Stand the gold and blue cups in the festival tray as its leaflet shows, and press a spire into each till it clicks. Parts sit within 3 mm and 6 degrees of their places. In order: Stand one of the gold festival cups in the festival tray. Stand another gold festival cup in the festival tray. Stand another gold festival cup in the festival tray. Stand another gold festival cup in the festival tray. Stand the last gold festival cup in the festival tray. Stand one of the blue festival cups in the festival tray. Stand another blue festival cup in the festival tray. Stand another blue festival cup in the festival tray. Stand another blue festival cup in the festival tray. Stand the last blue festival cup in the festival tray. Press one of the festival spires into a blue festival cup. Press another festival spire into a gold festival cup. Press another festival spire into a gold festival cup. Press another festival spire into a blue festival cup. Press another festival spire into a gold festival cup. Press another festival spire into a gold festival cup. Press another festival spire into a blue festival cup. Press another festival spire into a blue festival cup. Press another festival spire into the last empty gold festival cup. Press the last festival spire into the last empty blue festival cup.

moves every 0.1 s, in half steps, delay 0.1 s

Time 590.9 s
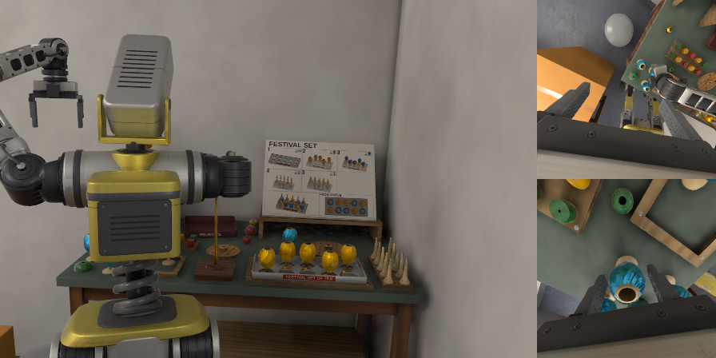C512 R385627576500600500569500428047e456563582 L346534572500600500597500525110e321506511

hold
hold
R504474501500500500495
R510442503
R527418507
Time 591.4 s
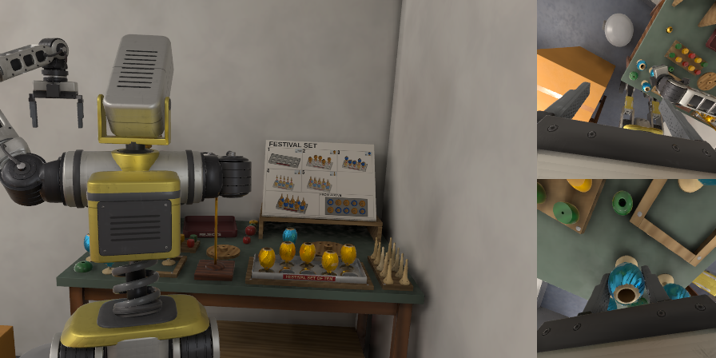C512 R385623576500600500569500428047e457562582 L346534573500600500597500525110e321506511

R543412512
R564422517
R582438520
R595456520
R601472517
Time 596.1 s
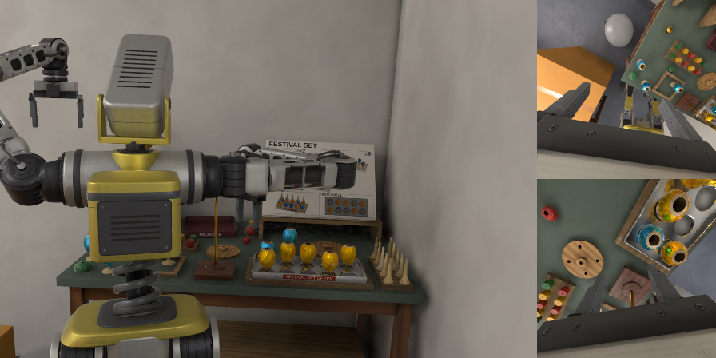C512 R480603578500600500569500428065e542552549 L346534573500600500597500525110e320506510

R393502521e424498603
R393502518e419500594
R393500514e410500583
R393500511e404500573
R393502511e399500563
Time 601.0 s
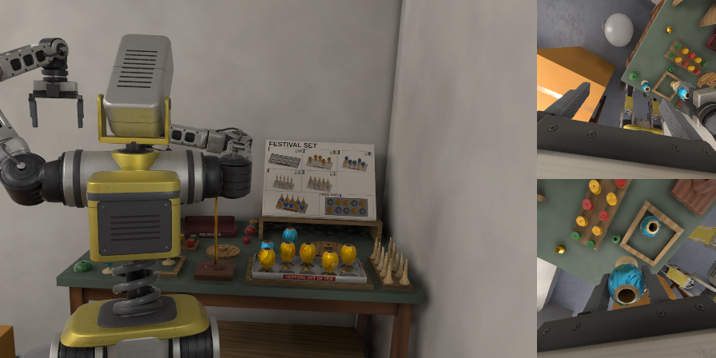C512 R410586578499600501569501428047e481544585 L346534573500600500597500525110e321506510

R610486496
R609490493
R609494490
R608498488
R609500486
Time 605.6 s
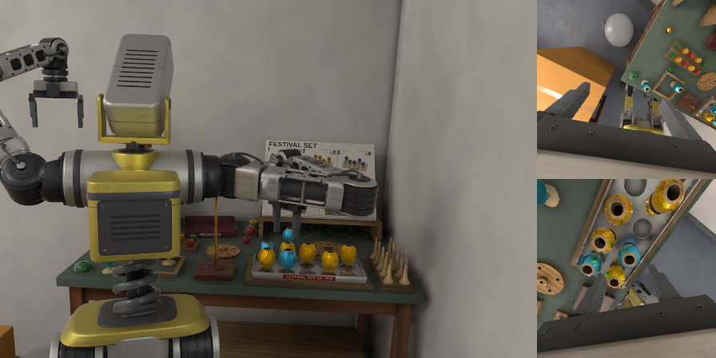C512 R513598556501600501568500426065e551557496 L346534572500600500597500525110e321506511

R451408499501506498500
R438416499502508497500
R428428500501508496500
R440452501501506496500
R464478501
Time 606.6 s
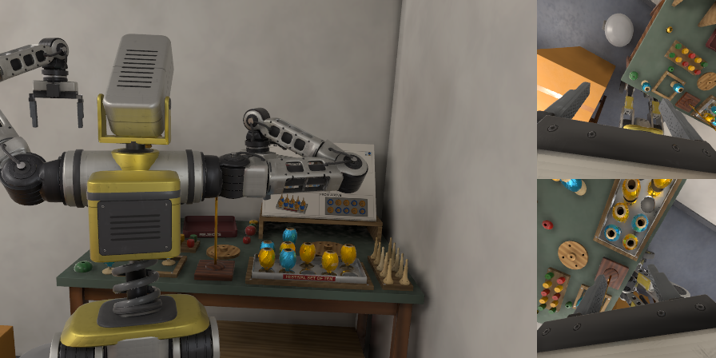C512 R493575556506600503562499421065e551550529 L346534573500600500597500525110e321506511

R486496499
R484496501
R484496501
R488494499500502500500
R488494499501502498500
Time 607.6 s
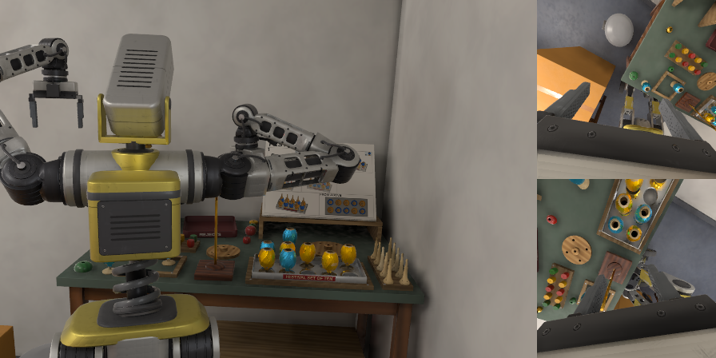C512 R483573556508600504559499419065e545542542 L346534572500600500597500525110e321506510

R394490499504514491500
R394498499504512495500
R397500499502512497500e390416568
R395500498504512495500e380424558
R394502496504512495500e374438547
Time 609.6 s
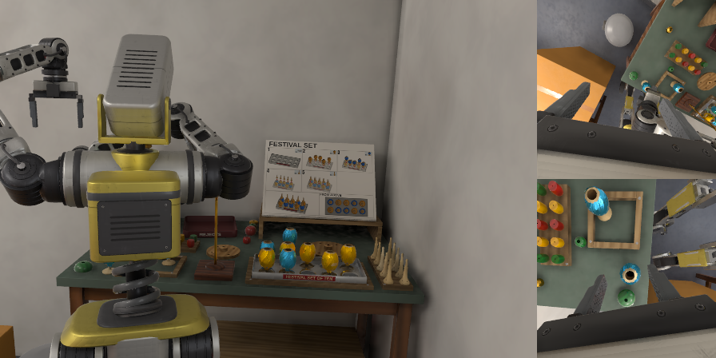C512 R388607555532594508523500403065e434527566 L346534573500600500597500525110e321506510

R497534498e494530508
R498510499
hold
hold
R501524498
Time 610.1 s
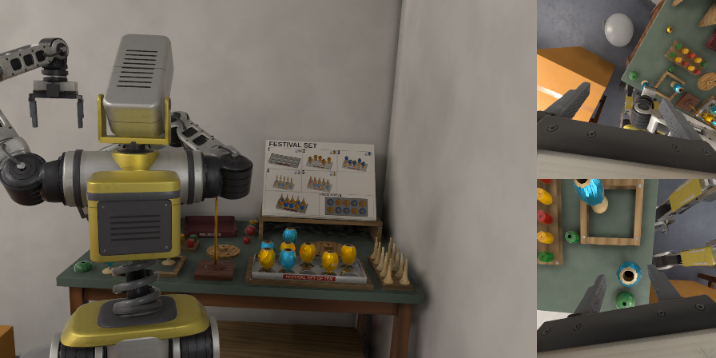C512 R387612554532595508524500403065e434531567 L346534572500600500597500525110e321506510

R503552500e497552515
R503566500e502574521
R502564501e498568513
R500542500e498534503
R498520499500500500477e494514498
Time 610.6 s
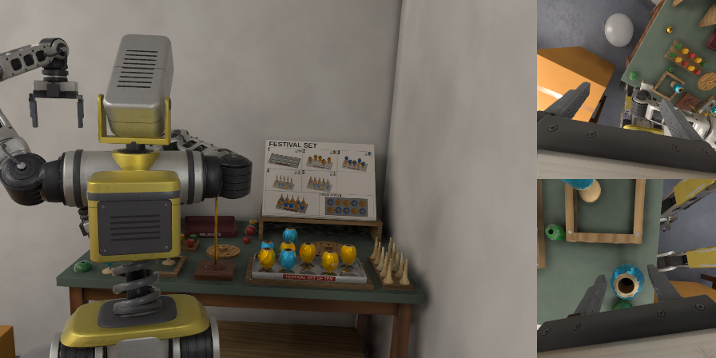C512 R388626554532595508524500403065e433545570 L346534573500600500597500525110e321506510

R500506500e499512502
R500504500e502514504
hold
hold
hold
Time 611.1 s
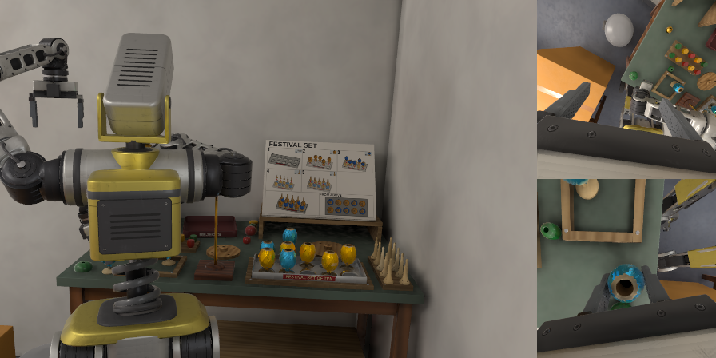C512 R388627554532594508523500403047e433547570 L346534572500600500597500525110e320506510

hold
Re506512505
Re508532509
Re512540511
Re511550508
R503494500e516544509
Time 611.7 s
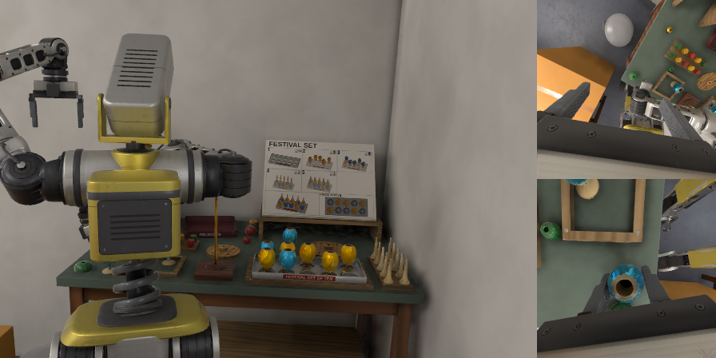C512 R388627554532595508524500403047e436555572 L346534572500600500597500525110e321506510

R504468501
R510438507500504500500
R524416515500506500500
R541410522500508500500
R556420531498512499500e562446528
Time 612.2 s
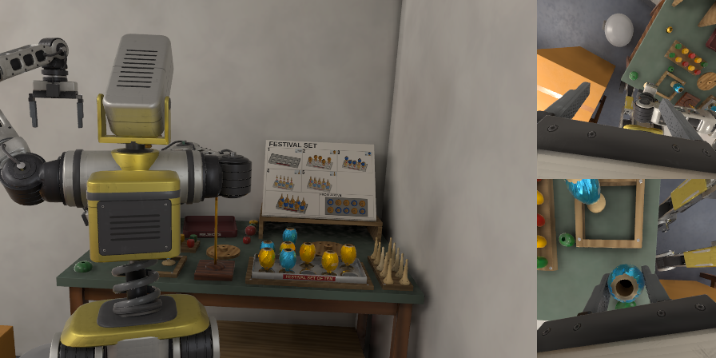C512 R391612557531595507520500402047e443548577 L345534572500600500597500525110e321506510

R570434536500516497500e574448527
R580450539500518497500e584466527
R588462539500520500500
R593474539500520500500
R597482537500520497500
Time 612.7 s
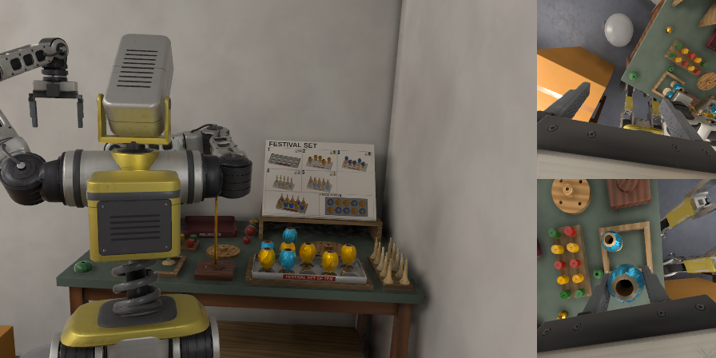C512 R413597567532595501504500400047e468539584 L346534572500600500597500525110e321506510

R598488532500520497500
R600494529500520500500
R602498523500520500500
R603498518500520497500
R604498514500520497500
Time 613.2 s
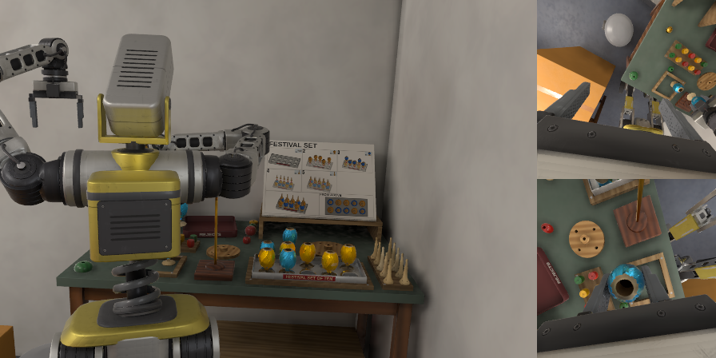C512 R441595575532595495485500401047e498540582 L346534573500600500597500525110e321506510

R605500510500522500500
R604500504500522500500e604506450
R604500500501520498500e598504441
R604500494500520497500
R604500490498520499500
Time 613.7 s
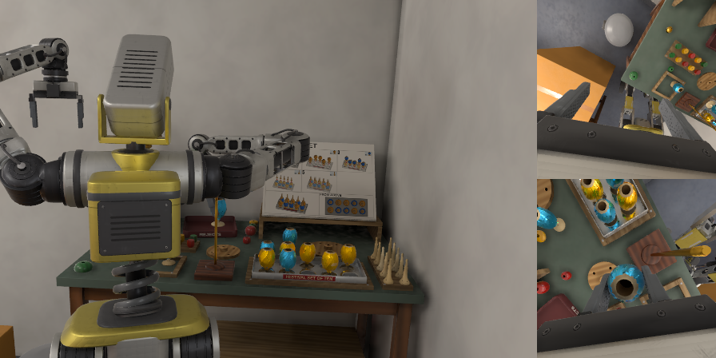C512 R470595576530595489465500406047e527543567 L346534573500600500597500525110e321506510

R603500484500520500500
R603498478500520500500
R602498473500520497500
R589500473500518497500
R555500483500512500500
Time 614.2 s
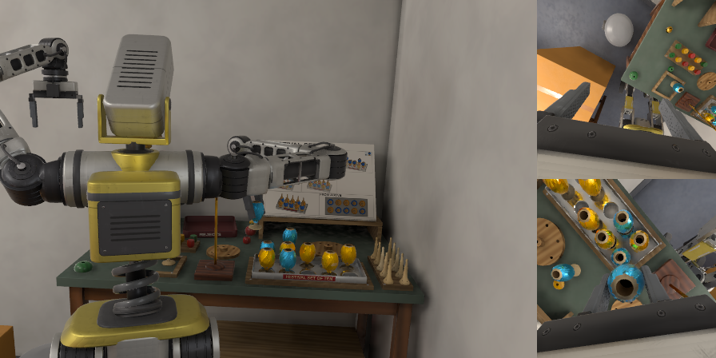C512 R498595570528594483448500415047e546550541 L346534572500600500597500525110e321506510

R525498493
R512500497501502498500
R511502495500502500500
R511502495499504502500
R511500495
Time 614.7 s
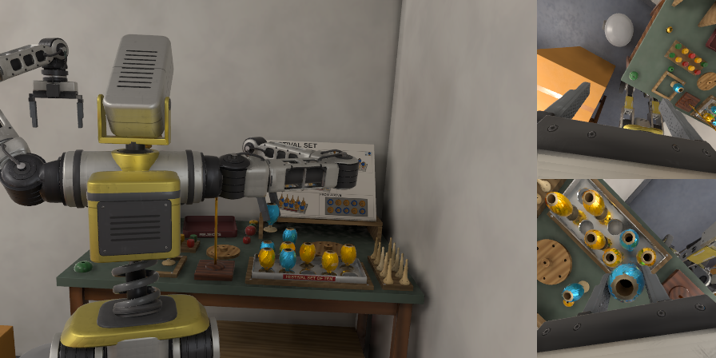C512 R505595568527595482444500417047e548552536 L346534573500600500597500525110e321506510

R514498495501502498500
R514498495500502497500e505498486
R514498495498504499500e504498488
R514500495500504500500e506490482 Le500500497
R514500495e504492481
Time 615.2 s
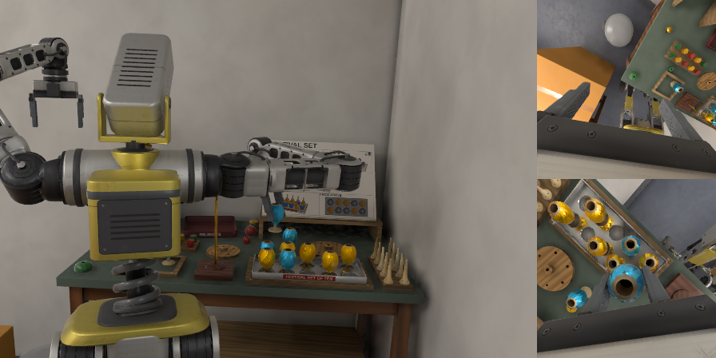C512 R508595567527594480441500419047e550552533 L346534572500600500597500525110e320506510

R515498493500502500500e503490480
R514498495e505494484
R514500495500504500500e503498485
R523502489500506500500e505492469
R553506475500512500500
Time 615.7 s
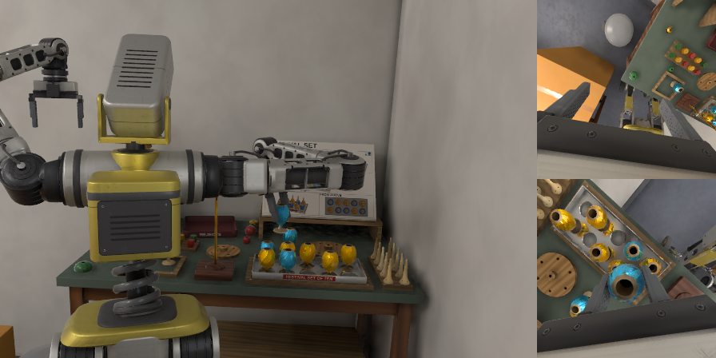C512 R513595565526594480439500421047e551550526 L346534573500600500597500525110e321506510

R578516461500516500500e510464398
R582538456500518500500e499450403
R569558464501514498500
R544576478501510498500
R522582487
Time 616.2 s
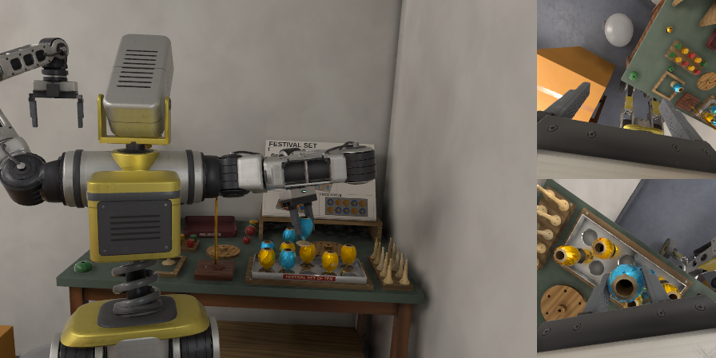C512 R532605555523594476428500430047e552540506 L346534572500600500597500525110e321506510

R509566494500502500500
R501542498
R500520500
hold
hold
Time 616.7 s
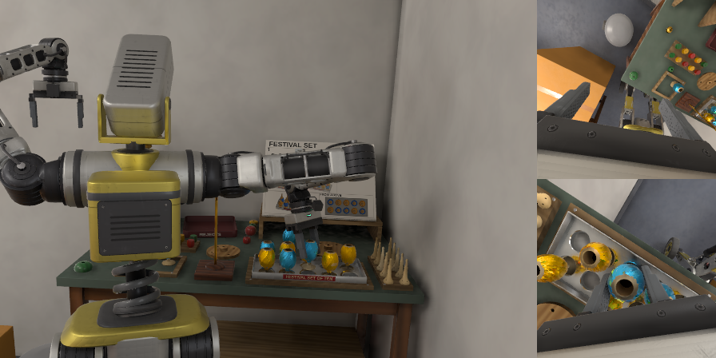C512 R534618554523594476427500431047e552540508 L346534573500600500597500525110e321506510

R499514502
R499530502
R499534502
R499528502
R500516500
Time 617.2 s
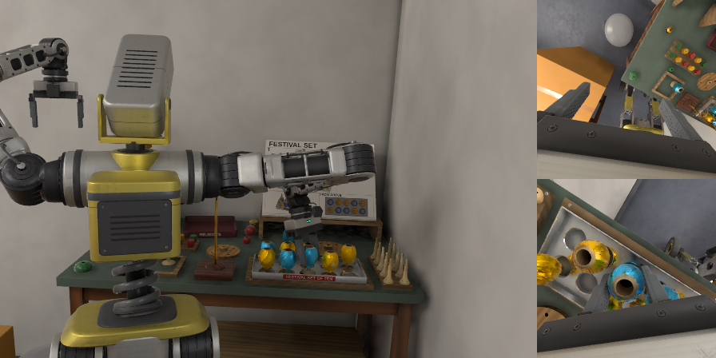C512 R533624555523594476427500431047e552541511 L346534573500600500597500525110e321506510

hold
hold
R498500499
R498500499500500500518
R500498500
R500492500
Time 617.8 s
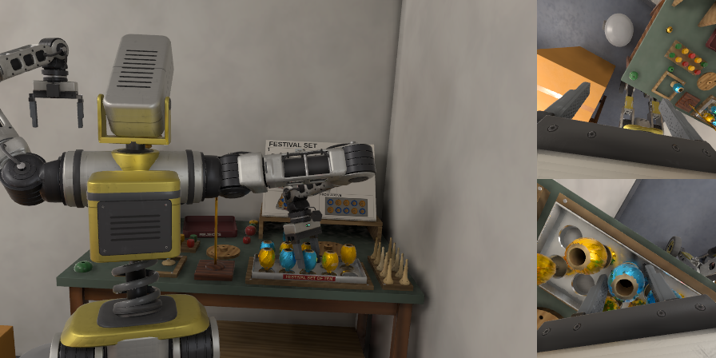C512 R533626554523594476427500431065e552541511 L346534572500600500597500525110e321506510

R499472502e501502486
R495450504
R479432512502502501500
R459428522502504501500
R435454532502504501500
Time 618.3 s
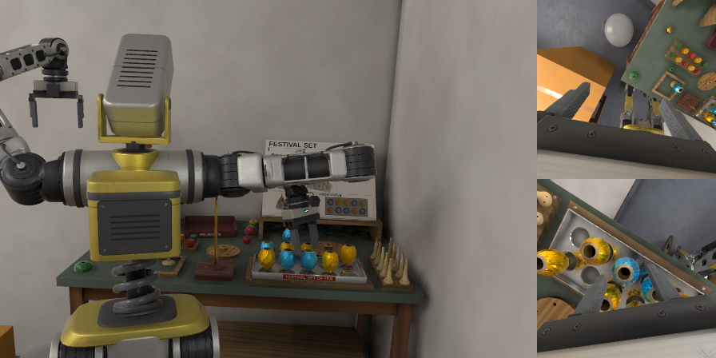C512 R529611557522595477426500432065e552542510 L346534572500600500597500525110e321506510

R416484540503506502500
R406498543503508502500
R404500539503508502500
R402500535502506504500
R402500532502506504500
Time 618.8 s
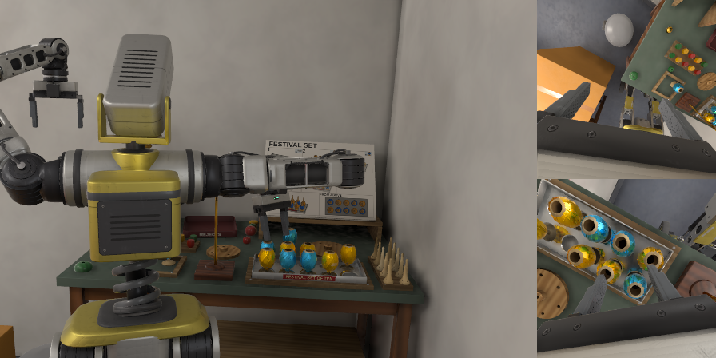C512 R503609568518596478422501437065e549552534 L346534572500600500597500525110e321506510

R401502527503508502500
R401502524503508502500
R400500521505506504500e446526584
R398500517505506504500
R399500513503506502500
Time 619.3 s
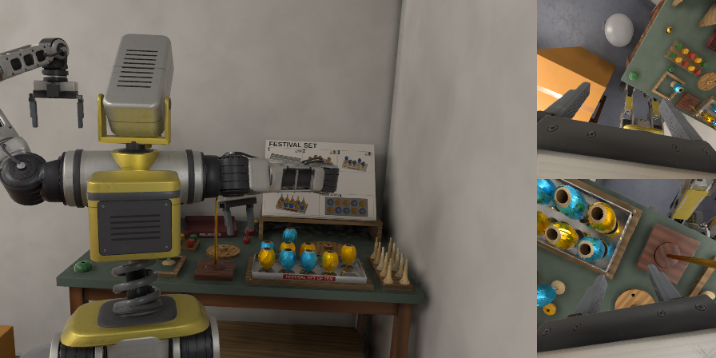C512 R475609574515597481418501442065e535561559 L346534572500600500597500525110e321506510

R400502508503508502500
R398502504505508504500e424504563
R397502502504506505500e421498556
R398502497502506504500e416502550
R400504494503508502500e415492545
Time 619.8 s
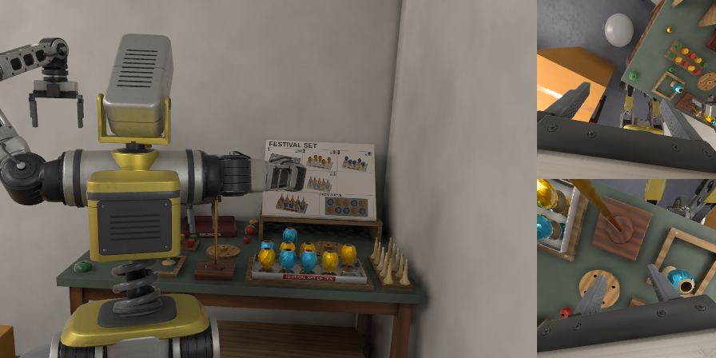C512 R450610575511598482415500447065e517563574 L346534572500600500597500525110e321506510

R404506492505508504500e418488537
R411506489e423498528
R433508490502504504500
R456508492
R481506496502502501500
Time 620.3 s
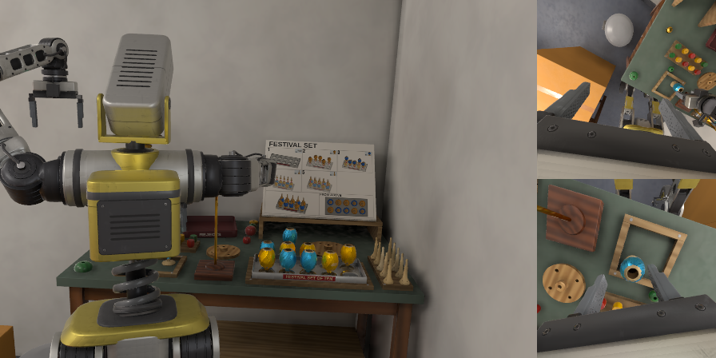C512 R426612573508598484412500452065e493563583 L346534572500600500597500525110e321506510

R496502499
hold
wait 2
R500526500
R501552498
R501566498
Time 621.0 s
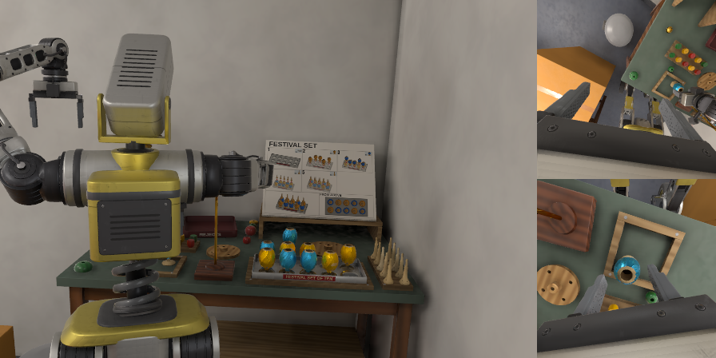C512 R425618572508598485412500452065e493566583 L346534572500600500597500525110e321506510

R502564501500500500500
R500542500
R500518500500500500477
R500506500
R500504500
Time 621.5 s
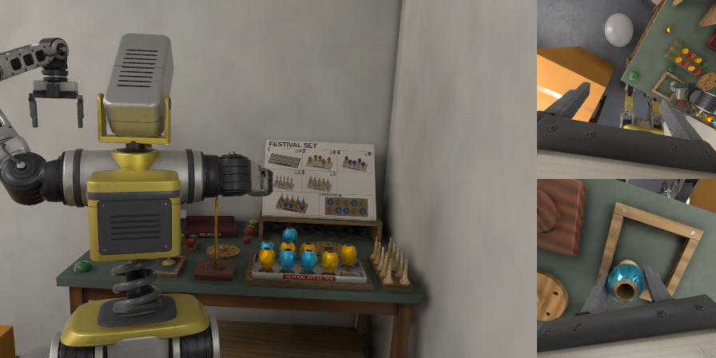C512 R426627572508598484412500452047e493570582 L346534572500600500597500525110e321506510

hold
hold
R504470501
R513438499
R530416500500498500500
R550410499500496500500
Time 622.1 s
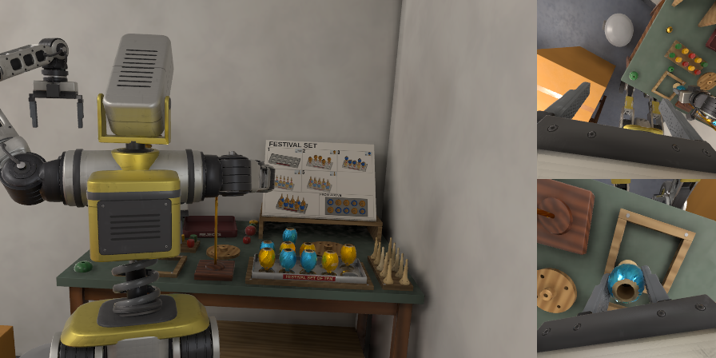C512 R429616572508599485412500452047e497565582 L345534572500600500597500525110e321506510

R568418498500494500500
R581432498498494499500
R593444499498494499500e585454465
R600454499498494499500e592450453
R603464498498494499500
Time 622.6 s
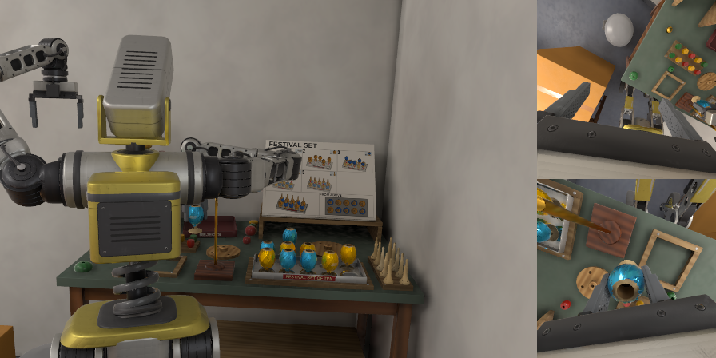C512 R452598572509599485415500447047e518553574 L346534572500600500597500525110e321506510

R604472497498494499500
R607480496498494499500
R607482499500494497500
R607486499501494498500
R608490498500492500500
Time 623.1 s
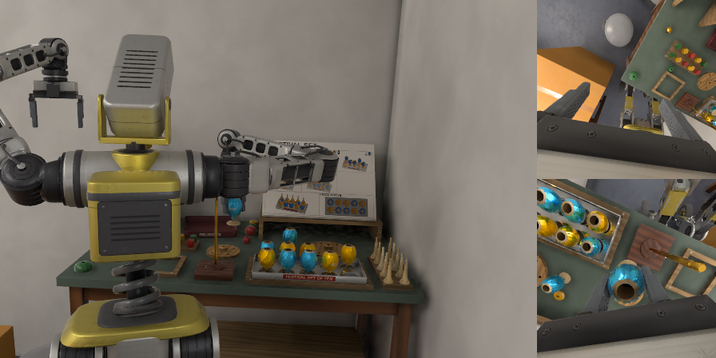C512 R481592571510598486418500442047e541551551 L346534573500600500597500525110e321506510

R608494498498492499500
R610494499500494497500
R610496499501494498500
R608500498500492500500
R607504499498492499500
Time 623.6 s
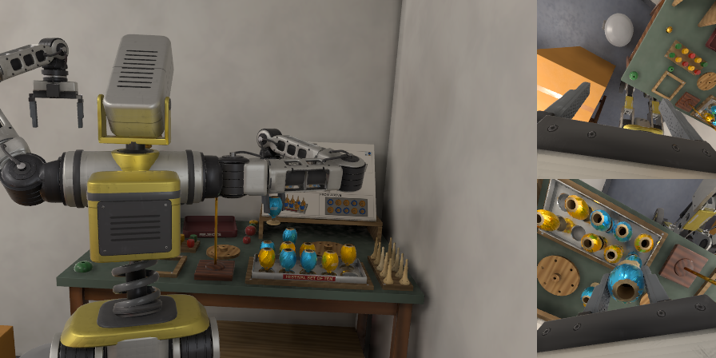C512 R509590571511598486422500438047e551551529 L346534572500600500597500525110e321506510

R607510499498494499500
R606520498501494498500e503480435
R603530498501492498500e500468443
R594544500501492498500e497470460
R582562500e497482478
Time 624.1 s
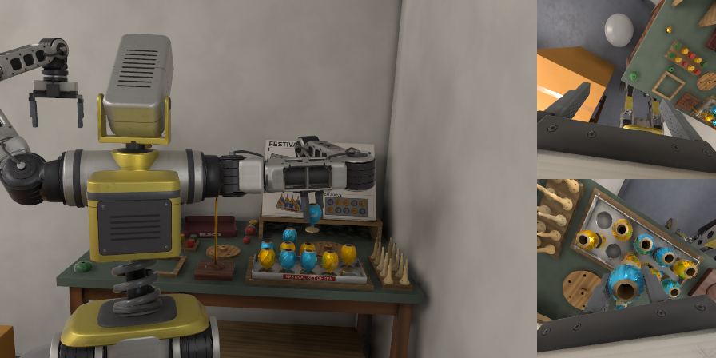C512 R541598570512598486426499432047e552545508 L346534572500600500597500525110e321506510

R554580500500496500500e499496494
R527588500e501502506
R509576502e501502513
R500554503e501504508
R499528502
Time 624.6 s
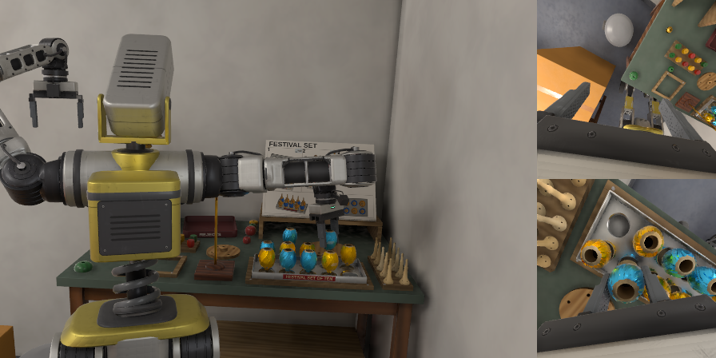C512 R549617570512598486428499431047e552544508 L346534573500600500597500525110e321506510

hold
hold
hold
R498514499
R498530499
R500534500
